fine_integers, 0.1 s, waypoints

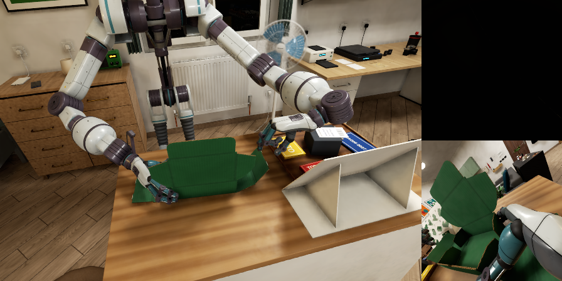R 714 -39 41, 9 93 -35, 99 -12 -6, 119, tips 22 -30 142, 30 147 143, 6 146 144. L 756 302 126, -6 -41 -91, 11 90 -41, 30, tips 21 -23 153, 22 -93 155, 9 -54 93. Base. Camera 1359 -29 640, -80 16 -57, 23 97 -5
71381,-3937,4095,-15860,-13483,-10358,11900,2156,-2957,14210,2962,14701,14259,595,14598,14387,75580,30241,12601,-1858,-30335,6524,3039,2136,-2262,15310,2185,-9274,15459,868,-5409,9301,0,0,0

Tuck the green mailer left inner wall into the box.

71361,-3943,4067,-15950,-13519,-10239,11900,2111,-2903,14245,2977,14567,14218,595,14593,14395,75897,32340,10321,-1779,-30523,5532,3049,2105,-2210,15352,2164,-9255,15467,865,-5457,9305,4,9,8
